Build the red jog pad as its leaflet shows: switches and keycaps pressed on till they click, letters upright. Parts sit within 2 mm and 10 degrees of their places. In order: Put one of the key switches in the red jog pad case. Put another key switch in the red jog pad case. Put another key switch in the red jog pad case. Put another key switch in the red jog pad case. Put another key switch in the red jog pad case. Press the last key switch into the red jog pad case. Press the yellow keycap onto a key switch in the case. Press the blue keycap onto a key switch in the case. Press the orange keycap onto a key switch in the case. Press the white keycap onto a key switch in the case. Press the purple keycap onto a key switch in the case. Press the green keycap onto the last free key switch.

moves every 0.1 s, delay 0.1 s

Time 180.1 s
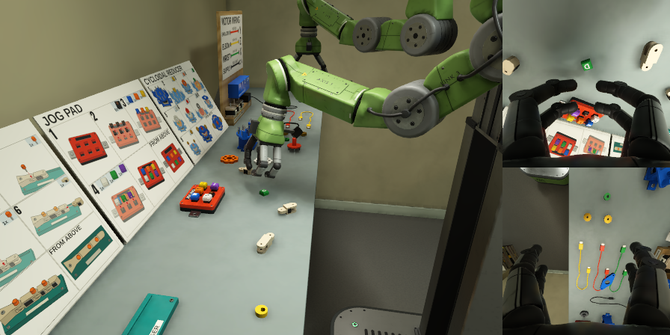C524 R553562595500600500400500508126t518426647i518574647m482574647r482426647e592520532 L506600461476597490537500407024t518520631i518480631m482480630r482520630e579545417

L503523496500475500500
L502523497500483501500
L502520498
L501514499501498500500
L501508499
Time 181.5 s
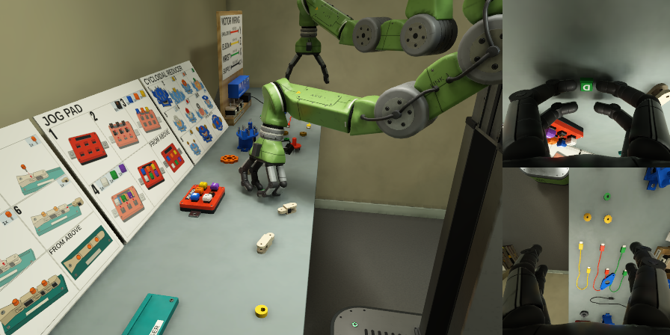C524 R552563595500600500400500508126t518426647i518574647m482574647r482426647e592520532 L507613460481597484565500424024t518520631i518480631m482480630r482520630e576546419

L500499499500500501500
L501500499t501496500i500505500m500505500r500495500
Li500505500m500505500r500495500
Lt500502500i500500499m500505500r500495500
Li500499499m500505500r500495500
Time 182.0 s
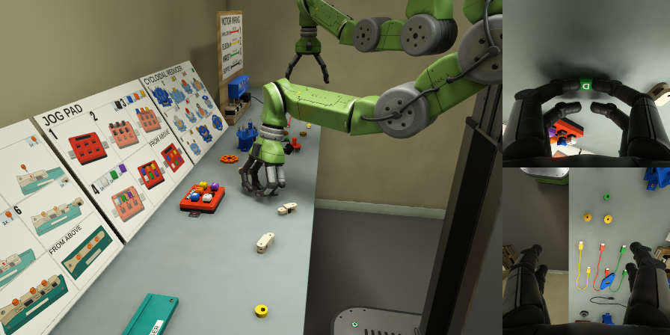C524 R553563595500600500400500508126t518426647i518574647m482574647r482426647e592520532 L506612460480597483565500424013t519514631i518485631m482486630r482513631e576546419

Lm500505500r500495500
Lm500505500r500495500
Lm500505500r500495500
Lt500497498i500503499m500502498r500498498
Lt500493497i500508497m500506496r500493496
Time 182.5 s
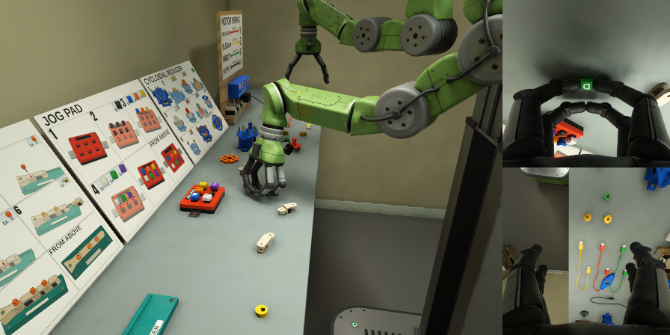C524 R552563595500600500400500508126t518426647i518574647m482574647r482426647e592520532 L506613460480597483565500424016t518516631i518484630m482493631r482507631e577547419

Lt500494500i500504501m500503500r500497500
Lt500498500i500501500m500503499r500497499
Lt500496497i500507496m500507496r500493496
Lt500493495i500512493m500512492r500489492
Li500512493m500512492r500488492
Lt500491495i500513493m500513492r500487492
